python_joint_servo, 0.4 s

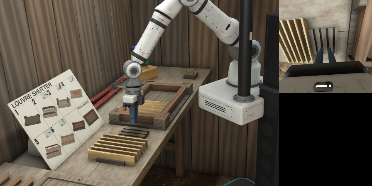R joints -77 41 103 10 32 34, 165 551 79, -7 10 -99, 57 -81 -13, 16. Torso joints 529. Base. Camera -1087 1289 769, 79 -49 -36, -55 -83 -7
arm.servo_j([-1.345, 0.718, 1.790, 0.178, 0.555, 0.589])
arm.gripper.move(0.016)
torso.move(0.529)
base.move(0.000, 0.000, 0.000)

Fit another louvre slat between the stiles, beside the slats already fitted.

arm.servo_j([-1.471, 0.858, 1.510, 0.002, 0.767, 0.866])
base.move(0.000, 0.000, -0.001)
